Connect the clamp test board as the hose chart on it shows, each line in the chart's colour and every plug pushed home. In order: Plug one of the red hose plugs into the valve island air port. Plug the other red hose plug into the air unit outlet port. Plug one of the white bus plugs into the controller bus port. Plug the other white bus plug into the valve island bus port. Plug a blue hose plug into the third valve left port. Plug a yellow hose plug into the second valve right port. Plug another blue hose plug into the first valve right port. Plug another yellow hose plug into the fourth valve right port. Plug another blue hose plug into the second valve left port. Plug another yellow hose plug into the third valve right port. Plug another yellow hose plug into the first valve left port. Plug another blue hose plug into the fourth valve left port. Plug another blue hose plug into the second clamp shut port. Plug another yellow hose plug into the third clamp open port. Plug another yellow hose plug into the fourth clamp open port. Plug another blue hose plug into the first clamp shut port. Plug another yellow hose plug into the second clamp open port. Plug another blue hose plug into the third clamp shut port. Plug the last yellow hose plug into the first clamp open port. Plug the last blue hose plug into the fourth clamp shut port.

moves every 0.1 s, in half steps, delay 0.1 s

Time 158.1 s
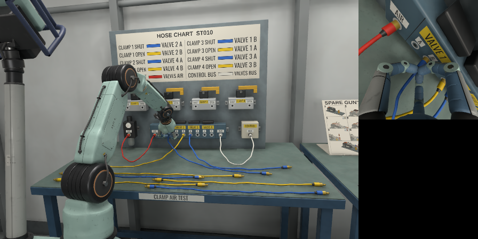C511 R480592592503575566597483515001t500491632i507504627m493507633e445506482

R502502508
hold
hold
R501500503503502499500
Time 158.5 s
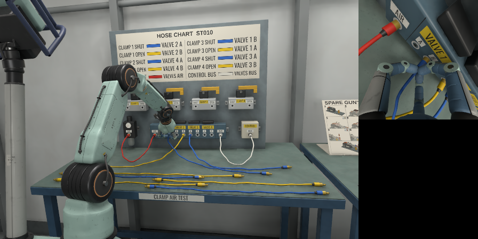C511 R480592592503575566597483515001t500491632i507504627m493507633e445506482

R499500497
R500500493
R500500493i497498498m514489489
R500500493t500507496i500500501m510491493
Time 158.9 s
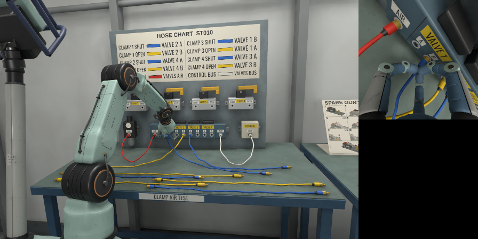C511 R480592591504574567597482514001t500492633i507504628m493507634e444505481

Rt500508495i499499499m511490491
Rt500509494i497498498m513489490
Rt500511492i495497496m514488488
Rt500512491i494497495m516488486
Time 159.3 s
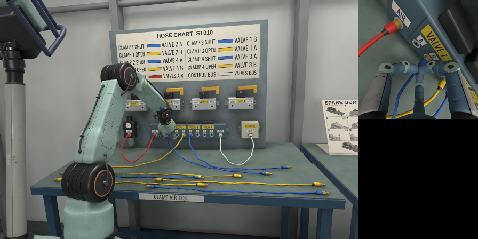C511 R480592591504574567597482514001t500492634i507504629m494507635e444505480

R499500497i493496495
Rt500512491m516487485
hold
R501500498t500507493i497498497m511491489
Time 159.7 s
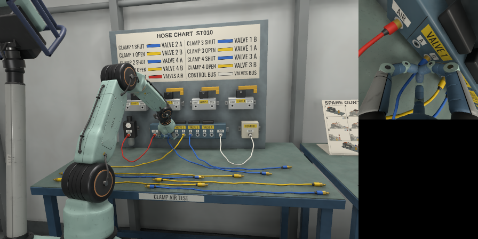C511 R480592591504574567597482514001t500492634i507504629m494507635e444505480

R500500500t500497497i503502501m500497495
R499500497t500490500i508505503m492501498
R500500493t500489500m490502498
R499498487t500491500i506504503m490502500
